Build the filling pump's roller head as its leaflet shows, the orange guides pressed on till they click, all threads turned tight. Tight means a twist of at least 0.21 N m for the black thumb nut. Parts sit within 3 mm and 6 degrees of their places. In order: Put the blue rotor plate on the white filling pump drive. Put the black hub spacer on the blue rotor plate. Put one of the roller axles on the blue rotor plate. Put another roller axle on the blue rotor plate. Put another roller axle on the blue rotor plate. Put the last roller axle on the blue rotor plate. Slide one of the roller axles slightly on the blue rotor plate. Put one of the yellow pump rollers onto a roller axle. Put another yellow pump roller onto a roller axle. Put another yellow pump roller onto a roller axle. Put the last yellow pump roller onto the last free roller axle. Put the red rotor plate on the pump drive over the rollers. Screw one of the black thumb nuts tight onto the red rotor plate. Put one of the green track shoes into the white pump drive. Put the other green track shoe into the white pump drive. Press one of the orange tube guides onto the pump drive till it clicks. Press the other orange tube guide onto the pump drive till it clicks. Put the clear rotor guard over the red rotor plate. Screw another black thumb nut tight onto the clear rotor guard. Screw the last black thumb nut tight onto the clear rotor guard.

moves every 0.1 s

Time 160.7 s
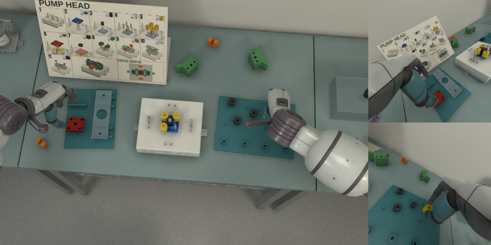C571 R571830368500600501525500597007t521538653i524575655m509555579e656772269 L414816364521598493468501405043t521485653i521399654m508445593e336782247

R439477491499514500500e458471546
R438479491499515500500e454472546
R438480490499515499500e448473546
R438479491500515499500e445473543
R439480491500515499500e441474540
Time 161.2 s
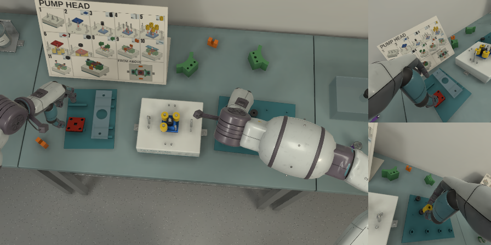C571 R541819363500600500549500587007t521538653i524575655m509555579e633758291 L414816364521598493468500405043t521485653i521399654m508445593e336781247

R438481491499515500500e438476537
R438482491499515500500
R438486491499514499500
R443493491499512499500e439489526
R450501492500509499500e445489519
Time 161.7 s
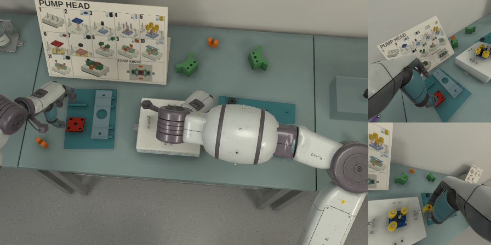C571 R513812359500600500568500574007t521538653i524575655m509555579e601749307 L414816364521598493468500405043t521485653i521399654m508445593e336781247

R462508494500507500500e456483509
R475516496500505500500e468487505
R487518498500504500500e482496504
R495517499
R499511500500501501500
